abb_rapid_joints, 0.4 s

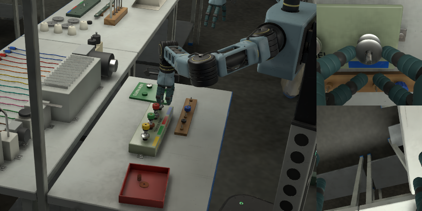R joints 112 55 -94 111 -73 98 148, 426 -205 285, 0 0 -100, 0 100 0, 112, tips 19 -66 131, 19 66 131, -19 66 131, -19 -66 131. L joints 70 69 -83 115 -101 82 -28, 418 282 82, 0 0 -100, 27 -96 0, 26, tips 19 21 131, 19 -22 131, -19 -9 128, -19 12 128. Torso joints 750. Base. Camera -331 1830 981, 40 -79 -47, -88 -48 6
T_ROB_R: MoveAbsJ [111.8,54.7,-93.9,111.4,-73.1,98.2,147.5], vmax, fine, tool0;
T_ROB_R: g_MoveTo 111.7;
T_ROB_R: Set_thumb [18.6,-65.8,131.2];
T_ROB_R: Set_index [18.6,65.7,131.2];
T_ROB_R: Set_middle [-18.6,65.7,131.2];
T_ROB_R: Set_ring [-18.6,-65.7,131.2];
T_ROB_L: MoveAbsJ [70.3,68.8,-83.3,115.1,-101.5,82.3,-27.8], vmax, fine, tool0;
T_ROB_L: g_MoveTo 26.4;
T_ROB_L: Set_thumb [18.7,20.6,130.9];
T_ROB_L: Set_index [18.6,-22.0,131.2];
T_ROB_L: Set_middle [-18.6,-9.2,128.1];
T_ROB_L: Set_ring [-18.6,12.3,128.4];
Set_torso [750.0];
Set_base [0.0,0.0,0.0];

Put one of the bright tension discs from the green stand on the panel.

T_ROB_L: MoveAbsJ [70.7,68.2,-86.9,114.0,-102.9,79.2,-27.7], vmax, fine, tool0;
T_ROB_L: g_MoveTo 11.2;
T_ROB_L: Set_thumb [18.7,14.6,129.3];
T_ROB_L: Set_index [18.6,-11.7,128.4];
T_ROB_L: Set_middle [-18.6,-8.5,128.1];
T_ROB_L: Set_ring [-18.6,12.2,128.0];
Set_base [0.0,-0.1,0.0];
